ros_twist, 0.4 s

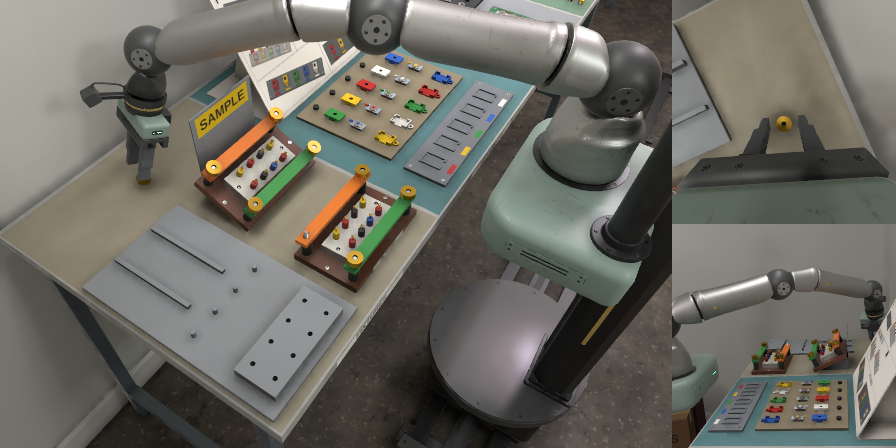R 709 420 42, 12 32 -94, 94 -35 1, 40. Base. Camera 18 841 755, 34 -54 -77, -84 -55 2

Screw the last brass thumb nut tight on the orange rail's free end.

twist: {linear: {x: -0.002, y: -0.001, z: -0.052}, angular: {x: 0.00, y: 0.00, z: 0.00}}
gripper: {position: 0.040}
cmd_vel: {linear: {x: 0.000, y: 0.000}, angular: {z: 0.000}}
